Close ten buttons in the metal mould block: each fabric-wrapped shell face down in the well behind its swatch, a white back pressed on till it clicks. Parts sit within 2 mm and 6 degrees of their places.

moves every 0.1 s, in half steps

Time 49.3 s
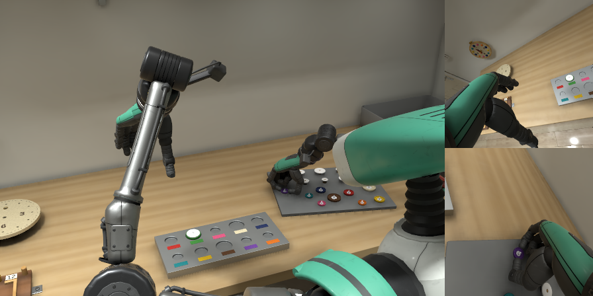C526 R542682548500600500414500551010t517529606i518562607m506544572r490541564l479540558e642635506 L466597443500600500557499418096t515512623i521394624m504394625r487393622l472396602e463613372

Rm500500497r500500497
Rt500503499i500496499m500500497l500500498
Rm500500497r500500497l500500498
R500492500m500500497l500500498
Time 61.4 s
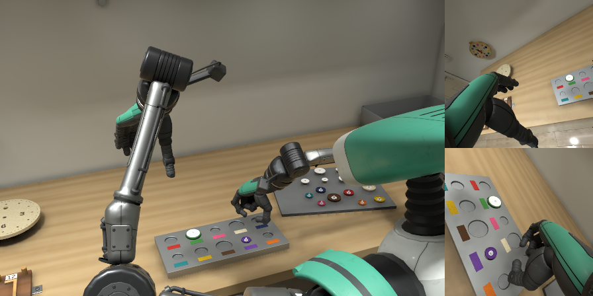C526 R516670502500600500422500562015t517526606i517568607m507543574r490540565l478539559e618629508 L466597443500600500557499418096t515512623i521394624m504394625r487393622l472396602e463613371

R539488597502506501500r500500501
R540492600500506500500
R540494600500506500500
R540498600500506500500
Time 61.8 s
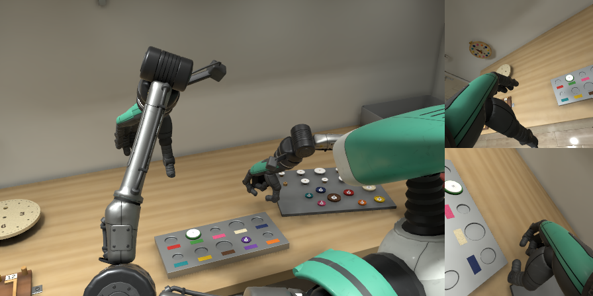C526 R524669523500600500424500565015t517526606i517568607m507543574r490540566l478539559e628629508 L466597443500600500557499418096t515512623i521394624m504394625r487393622l472396602e463613371

R540500600500506500500
R540502600502506501500
R540502600502506501500
R540504600502506501500
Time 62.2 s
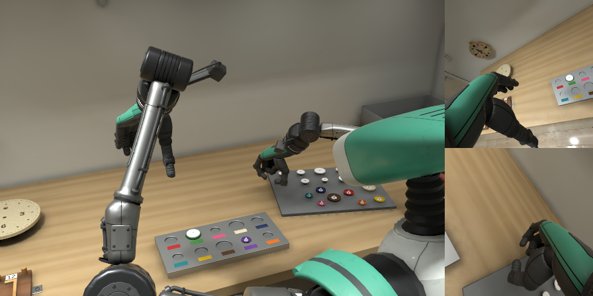C526 R533669545500600500427500569015t517526606i517568607m507543574r490540566l478539559e633630508 L466597443500600500557499418096t515512623i521394624m504394625r487393622l472396602e463613371

R541508598500508500500
R539514593500508500500
R534516583502506501500
R527518567503506499500
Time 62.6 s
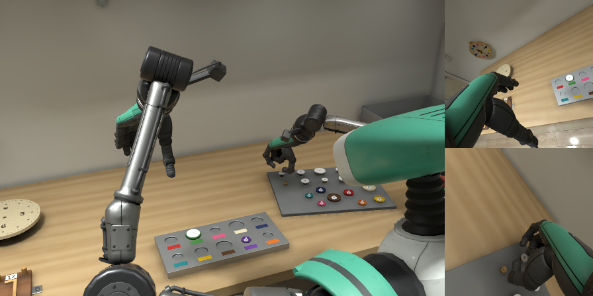C526 R541672565500600499431500572015t517526606i517568607m507543574r490540566l478539559e632631508 L466597443500600500557499418096t515512623i521394624m504394625r487393622l472396602e463613371

R520518550503506499500
R512518530502506501500
R505516515
R501510504500502500500
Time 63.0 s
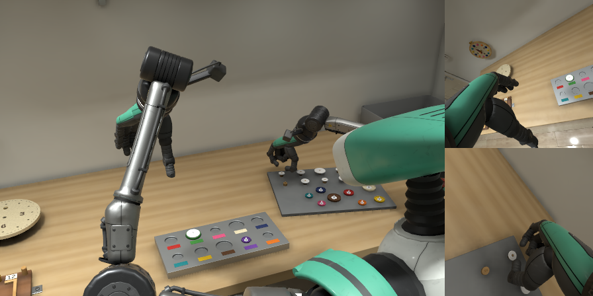C526 R544676573500600500433500575015t517526606i517568607m507543574r490540566l478539559e630633508 L466597443500600500557499418096t515512623i521394624m504394625r487393622l472396602e463613371

hold
hold
hold
hold
R501502496
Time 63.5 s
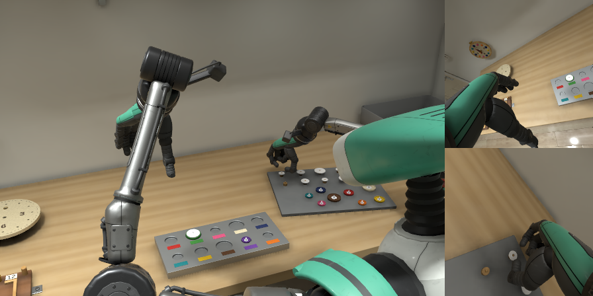C526 R544676573500600500434500575015t517526606i517568607m507543574r490540566l478539559e630633508 L466597443500600500557499418096t515512623i521394624m504394625r487393622l472396602e463613371

R500506494
R501510496
R501514498
R500514500
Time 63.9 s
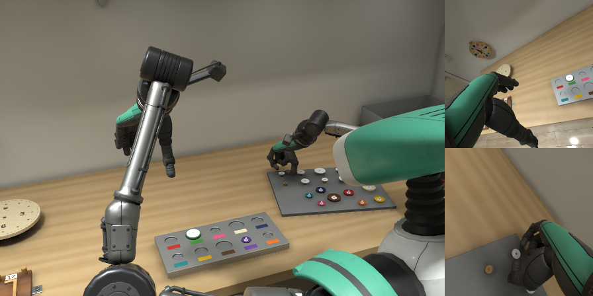C526 R544679572500600500434500575015t517526606i517568607m507543574r490540566l478539559e631634508 L466597443500600500557499418096t515512623i521394624m504394625r487393622l472396602e463613371

R500510500
R500506500
hold
hold
R501500498t500502500i500498500
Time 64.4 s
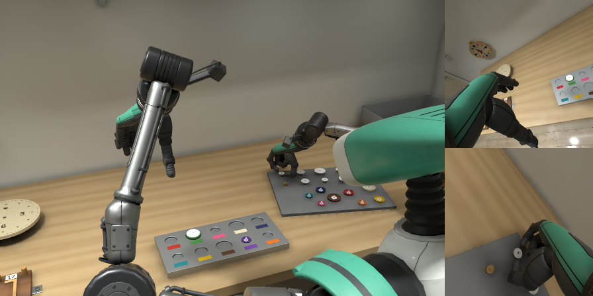C526 R544680572500600500434500575015t517526606i517568607m507543574r490540566l478539559e631634508 L466597443500600500557499418096t515512623i521394624m504394625r487393622l472396602e463613371

Rt500505500i500495500
R500500500
Ri500495500
Ri500495500
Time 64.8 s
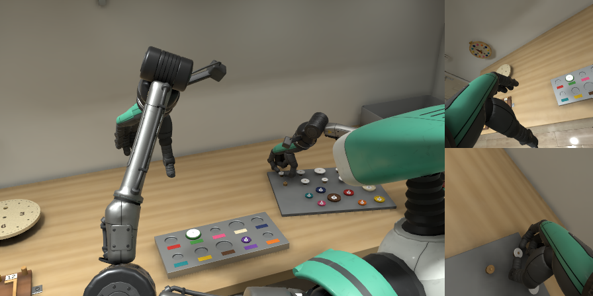C526 R544680572500600500434500575008t517531606i518563608m507543574r490540566l478539559e631635508 L466597443500600500557499418096t515512623i521394624m504394625r487393622l472396602e463613371

Rt500501500i500495500
Rt500500501i500499500
Rt500500499i500499499m500500499r500500499
Rt500501499i500498499m500500497r500500497l501500497
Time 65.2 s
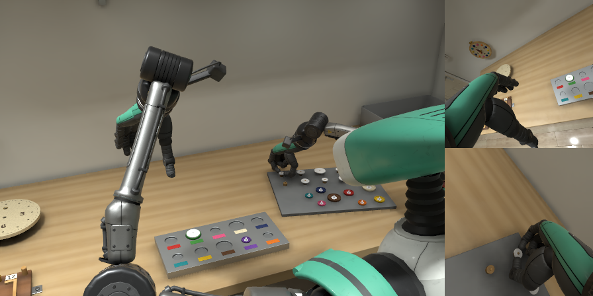C526 R544680572500600500434500575007t517530607i518561608m507543574r490540566l478539559e631634508 L466597443500600500557499418096t515512623i521394624m504394625r487393622l472396602e463613371

Rt501503499i501496499
Rm500500497r500500497
Rm500500497r500500497l500501498
Rt500503499m500500497r500500497l500501498
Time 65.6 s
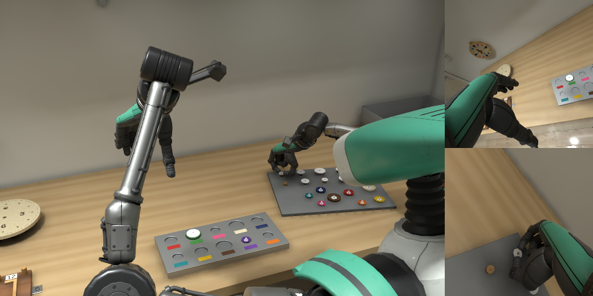C526 R544680572500600500434500575005t518531606i518560608m507543570r490540563l479539556e631634508 L466597443500600500557499418096t515512623i521394624m504394625r487393622l472396602e463613371

R500500500m500500497r500501498l500501498
R500494500t500502499m500501498r500501498
R500488500
R500480500
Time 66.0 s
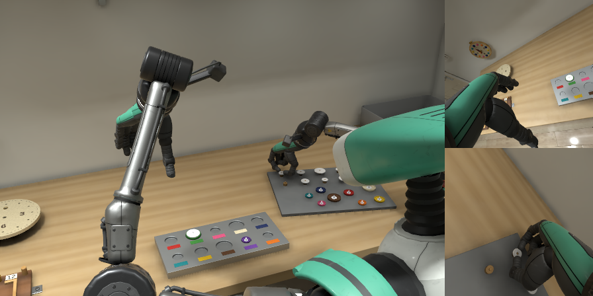C526 R544679572500600500434500575005t518532607i518560608m507544567r490541560l479540554e631634508 L466597443500600499557499418096t515512623i521394624m504394625r487393622l472396602e463613371

R499476496e502484501
R495472483500498500500
R488470468
R477472445500496500500
